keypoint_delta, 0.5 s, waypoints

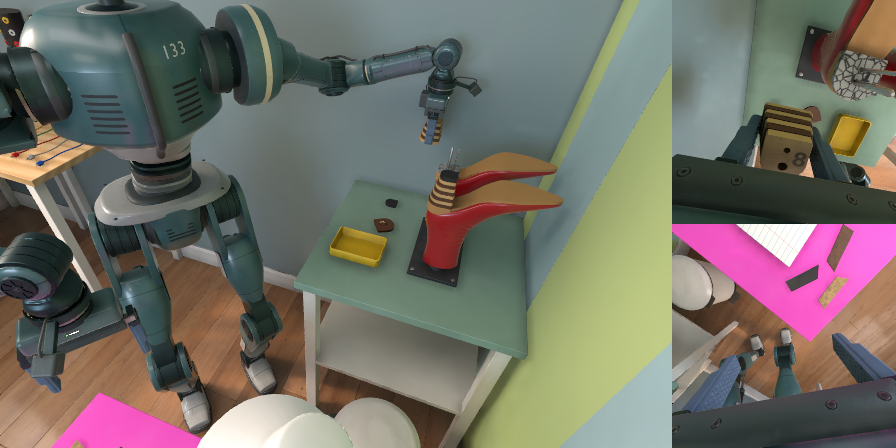R -335 531 299, 0 100 0, -84 0 -54, 110. L 276 461 946, 0 100 1, -35 1 -94, 54. Base. Camera 731, 2 64 77, 100 -3 0

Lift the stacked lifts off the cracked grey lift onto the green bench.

R500500500 L497693515504500509497500490 B500500500
